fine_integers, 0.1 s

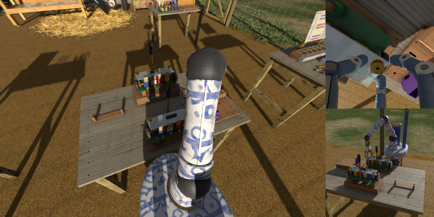R 454 -226 170, 1 0 -100, 8 -100 0, 40, tips 0 -31 146, 25 14 147, -20 15 147. Base. Camera 11 123 785, 60 -23 -77, -36 -93 0
45387,-22609,17028,31370,1256,81,4043,0,-3104,14642,2486,1388,14676,-2036,1474,14663,0,0,0

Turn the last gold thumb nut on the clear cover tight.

45096,-22639,18095,31406,1459,0,4031,0,-2944,14650,2533,1401,14673,-2264,1475,14620,0,0,0
